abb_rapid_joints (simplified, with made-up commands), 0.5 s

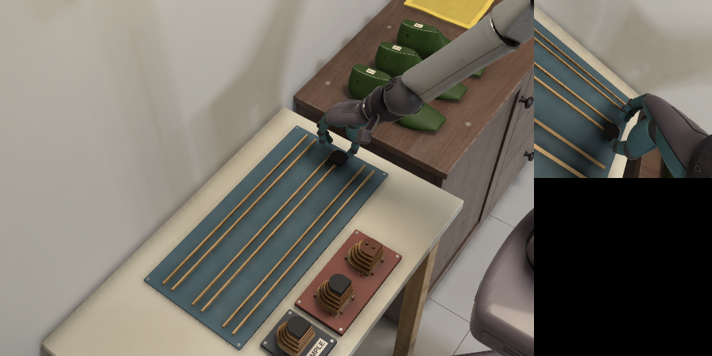R joints 53 64 40 102 30 -11 -79, 580 -132 48, 6 2 -100, 99 9 6, 41, tips 15 19 125, 23 75 125, 7 75 125, -10 40 66, -21 39 59. Torso joints 757. Base. Camera 29 710 1211, 42 -46 -78, -79 -61 -6
MoveAbsJ [53.0,64.3,39.6,101.6,30.2,-11.4,-78.9], v10, fine, tool0;
g_MoveTo 41.0;
Set_thumb [15.5,18.9,124.7];
Set_index [23.4,74.9,125.4];
Set_middle [6.5,74.8,125.4];
Set_ring [-10.0,40.2,66.0];
Set_little [-21.3,39.4,59.3];
Set_torso [756.5];
Set_base [0.0,0.0,0.0];

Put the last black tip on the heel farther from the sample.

MoveAbsJ [49.9,68.5,39.8,102.5,31.8,-24.2,-74.2], v60, fine, tool0;
g_MoveTo 40.7;
Set_thumb [15.2,18.5,124.7];
Set_index [23.4,75.2,125.5];
Set_middle [6.5,74.9,125.6];
Set_ring [-10.1,40.3,66.0];
Set_little [-21.4,39.8,59.0];
